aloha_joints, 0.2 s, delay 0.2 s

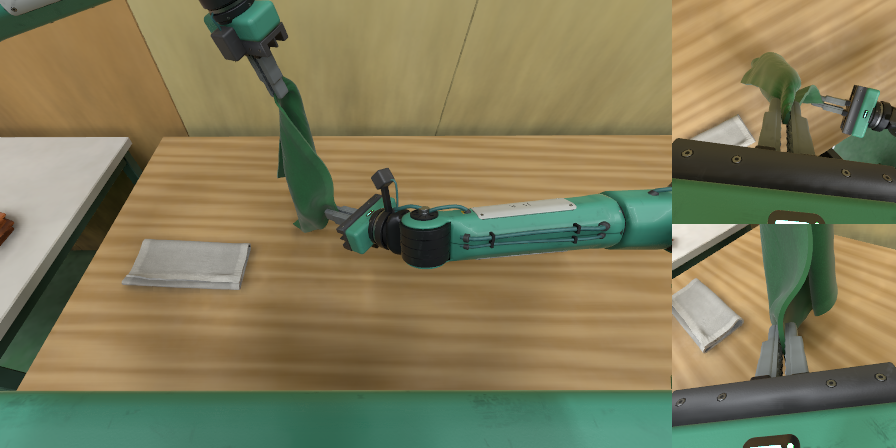R joints 76 41 -101 130 7 -45 75, 513 4 978, 61 67 -43, 74 -67 1, 4. L joints 108 36 -89 95 109 -81 23, 610 98 1185, 11 -30 -95, -62 -76 17, 7. Torso joints 651. Base. Head 0 52. Camera 131 0 1435, 61 0 -79, 0 -100 0
[1.890, 0.627, -1.561, 1.663, 1.902, -1.418, 0.398, 0.06, 1.321, 0.723, -1.760, 2.271, 0.115, -0.786, 1.304, 0.04, 0.651, 0.000, 0.000, 0.000, -0.001, 0.907]

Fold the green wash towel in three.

[1.887, 0.621, -1.569, 1.614, 1.945, -1.426, 0.636, 0.06, 1.513, 0.787, -1.840, 2.285, 0.385, -0.666, 1.169, 0.06, 0.651, 0.000, 0.000, 0.000, -0.003, 0.907]
